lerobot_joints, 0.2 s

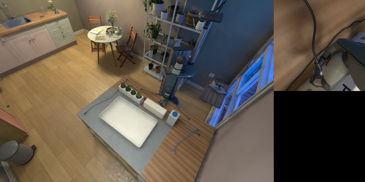R joints 35 45 117 -8 -95, 454 -318 860, -1 -72 -69, 62 54 -57, 5, tips 18 30 106, 19 54 108, 7 45 63. Torso joints 708. Base. Camera 1271 -690 2159, -63 6 -77, 8 100 2
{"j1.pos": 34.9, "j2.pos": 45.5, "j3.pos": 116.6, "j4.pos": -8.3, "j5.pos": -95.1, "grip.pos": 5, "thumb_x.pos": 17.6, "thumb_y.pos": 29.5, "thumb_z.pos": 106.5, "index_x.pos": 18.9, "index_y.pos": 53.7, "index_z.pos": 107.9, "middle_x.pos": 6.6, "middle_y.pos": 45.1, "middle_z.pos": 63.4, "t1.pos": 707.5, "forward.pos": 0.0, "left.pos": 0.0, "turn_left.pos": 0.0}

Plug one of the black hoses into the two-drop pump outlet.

{"j1.pos": 35.2, "j2.pos": 46.4, "j3.pos": 113.3, "j4.pos": -1.8, "j5.pos": -100.3, "grip.pos": 0, "thumb_x.pos": 17.3, "thumb_y.pos": 31.3, "thumb_z.pos": 105.0, "index_x.pos": 19.9, "index_y.pos": 48.4, "index_z.pos": 105.2, "middle_x.pos": 6.6, "middle_y.pos": 45.2, "middle_z.pos": 63.6, "t1.pos": 707.5, "forward.pos": -0.3, "left.pos": 0.0, "turn_left.pos": 0.0}
